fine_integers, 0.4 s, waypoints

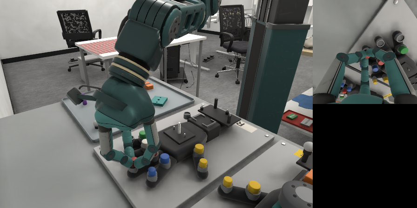R 300 559 60, 0 0 -100, -64 -77 0, 4, tips 0 -5 150, 10 6 152, -13 7 152. Base. Camera 211 845 332, 12 -88 -47, -99 -12 -3
30045,55905,6040,29545,-10607,7,424,0,-462,15007,1031,595,15176,-1276,737,15182,0,0,0

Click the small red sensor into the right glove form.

30166,55856,6161,29543,-10611,10,2797,0,1588,13608,-2269,-1105,12475,2074,-963,12482,6,0,2
